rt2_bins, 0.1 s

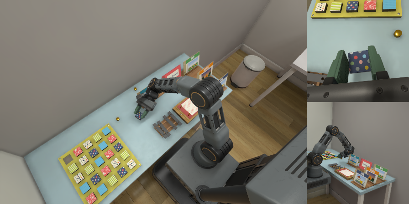R 461 139 87, -15 81 -56, 98 19 1, 38. Base. Camera 143 387 920, 34 -37 -86, -68 -73 5

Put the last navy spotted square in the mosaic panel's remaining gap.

0 132 147 128 128 128 127 166 128 128 128
